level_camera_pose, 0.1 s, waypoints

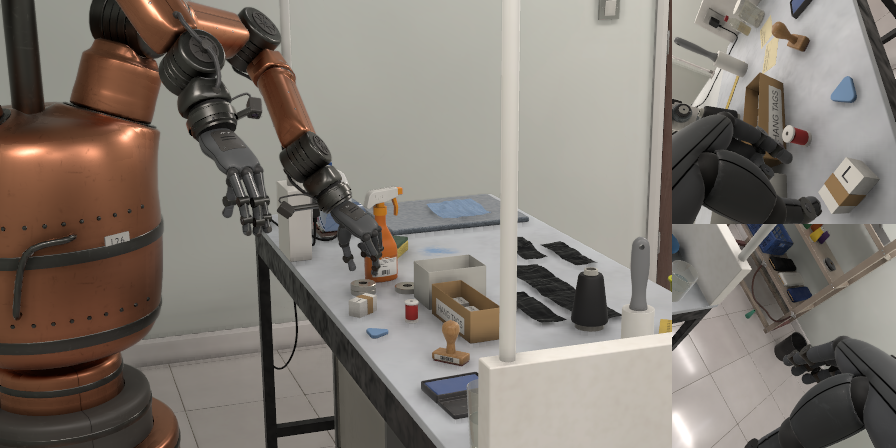R -126 354 1380, 0 100 0, 53 0 -85, 81, tips 13 -10 103, 18 89 104, 3 90 105, -11 90 102. L 30 571 1859, 11 99 13, -78 0 63, 22, tips 12 -15 104, 13 -64 105, 5 -37 62, -8 -34 55. Camera 656, -1 26 97, 100 3 0
R468588595500600500553500415081t500500500i500500500m500500500r500500500 L508643715511599513422500563022t500500500i500500500m500500500r500500500

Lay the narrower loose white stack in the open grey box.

R469588595500600500553500415081 Li499501500r500500499
